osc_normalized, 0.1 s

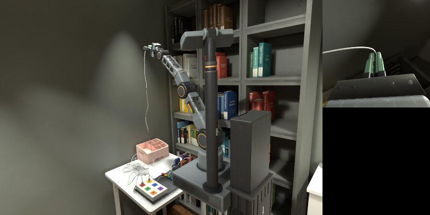R 646 -103 967, 89 -16 42, -42 7 91, 3. Base. Camera -495 832 762, 74 -65 -18, -67 -74 -6

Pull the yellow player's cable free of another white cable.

[0.000, 0.000, 0.000, 0.000, 0.000, 0.000, 0.98, 0.000, 0.000, 0.000]
